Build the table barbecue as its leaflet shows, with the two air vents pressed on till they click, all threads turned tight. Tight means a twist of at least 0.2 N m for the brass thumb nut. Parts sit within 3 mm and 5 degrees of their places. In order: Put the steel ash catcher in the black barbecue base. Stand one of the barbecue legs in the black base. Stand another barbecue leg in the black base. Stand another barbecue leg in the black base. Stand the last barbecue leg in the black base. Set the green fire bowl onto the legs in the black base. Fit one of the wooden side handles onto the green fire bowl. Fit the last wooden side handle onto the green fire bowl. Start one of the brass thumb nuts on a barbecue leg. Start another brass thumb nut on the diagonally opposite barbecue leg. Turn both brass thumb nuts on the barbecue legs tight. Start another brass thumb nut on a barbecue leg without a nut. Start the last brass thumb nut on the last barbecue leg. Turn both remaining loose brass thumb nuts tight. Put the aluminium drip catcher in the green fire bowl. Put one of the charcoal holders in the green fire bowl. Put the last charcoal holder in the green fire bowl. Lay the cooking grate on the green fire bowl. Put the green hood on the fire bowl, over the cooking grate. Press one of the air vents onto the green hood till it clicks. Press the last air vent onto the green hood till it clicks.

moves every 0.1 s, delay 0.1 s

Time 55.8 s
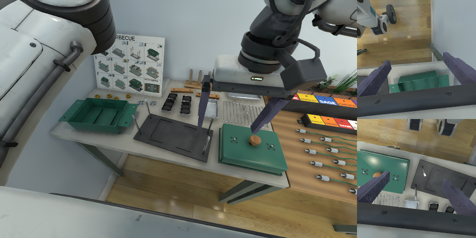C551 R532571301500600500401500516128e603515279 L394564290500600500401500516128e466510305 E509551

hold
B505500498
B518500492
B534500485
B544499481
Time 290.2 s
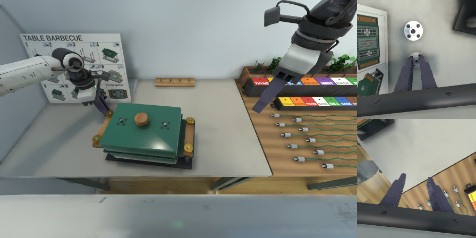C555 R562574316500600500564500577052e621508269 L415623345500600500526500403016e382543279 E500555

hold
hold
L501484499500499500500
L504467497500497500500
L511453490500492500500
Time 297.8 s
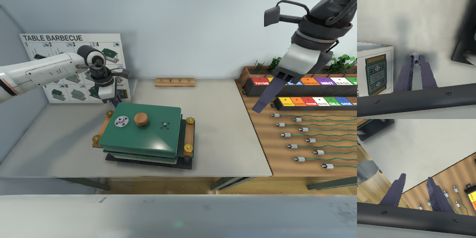C555 R562574316500600500564500577052e621508269 L431623348500600500526500403016e390544287 E500555

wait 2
L500484500
L502466499500499500500
L507452495500496500500
L511447490500492501500
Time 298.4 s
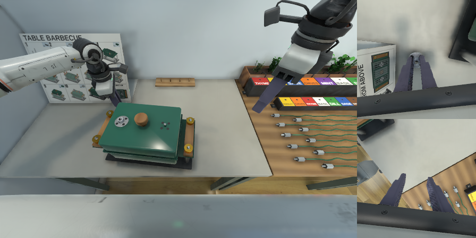C555 R562574316500600500564500577052e621508269 L432616348501600500526500404016e389542286 E500555

L518445486500488500500
L524448481499485500500e503475502
L529453477499482500500
L533458474499479500500
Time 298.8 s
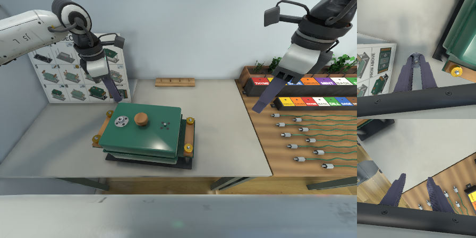C555 R562574316500600500564500577052e621508269 L439592342500600501542501409016e389532286 E500555

L537463470499476500500
L541468468499473500500
L543474467499472500500
L544479465499471499500
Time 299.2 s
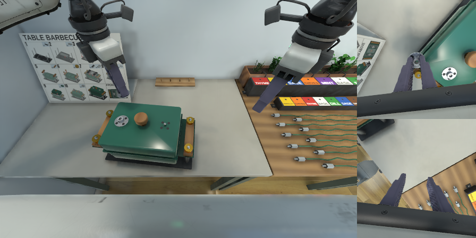C555 R562574316500600500564500577052e621508269 L455575330499600501571501430016e394523289 E500555

L546484464500470499500
L547489463500469499500
L547498463499469500500
L544508465499471500500
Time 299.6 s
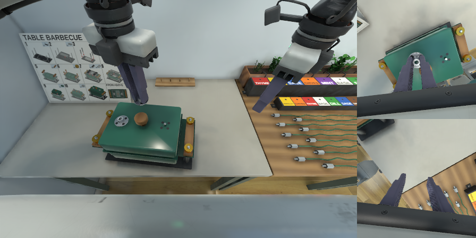C555 R562574316500600500564500577052e621508269 L475568314500600501595501467016e404516294 E500555

L532517475500478499500
L519522485500487499500e512503506
L508516493499494499500e504503503
hold
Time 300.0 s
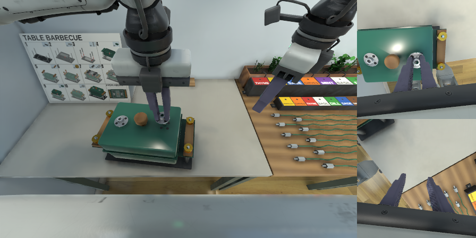C555 R562574316500600500564500577052e621508269 L489574302499600500600501499016e415514299 E500555

hold
hold
hold
L500505501
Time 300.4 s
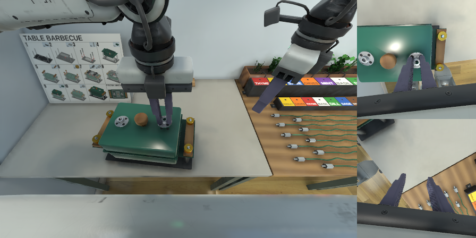C555 R562574316500600500564500577052e621508269 L490576302500600500600500501016e415514299 E500555

L500510501501501500500
L499513500
L499512500
L500507500
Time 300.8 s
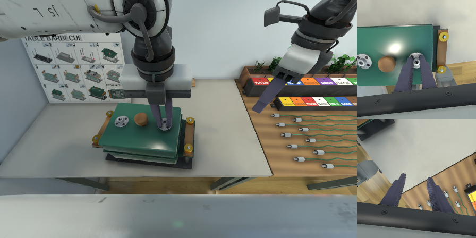C555 R562574316500600500564500577052e621508269 L490581302500600501600500500016e415516299 E500555

hold
hold
L500506500
L500511500
L500516500
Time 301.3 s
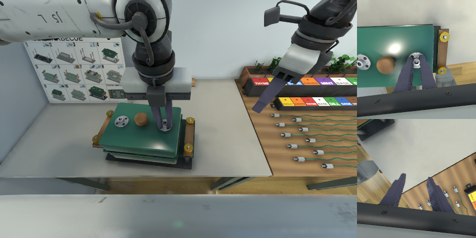C555 R562574316500600500564500577052e621508269 L490582302500600501600500500016e415517300 E500555

L500520500
L500519500
hold
hold
L500508500
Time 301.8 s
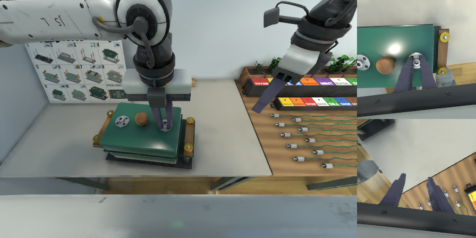C555 R562574316500600500564500577052e621509270 L490582303500600501600500500016e415518300 E500555

L500499500
L500497500
hold
hold
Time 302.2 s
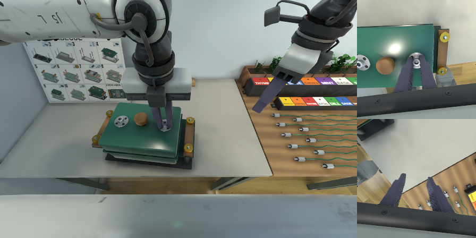C555 R562574316500600500564500577052e621508269 L490582302500600501600500500016e415517299 E500555

hold
L500499500500503500500
L500501500500506500514
L500501500500505501500
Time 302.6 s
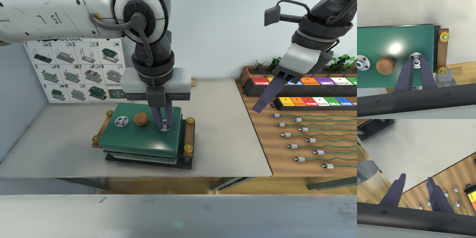C555 R562574316500600500564500577052e621508269 L490582302501600501600499498016e414518299 E500555

hold
hold
hold
hold
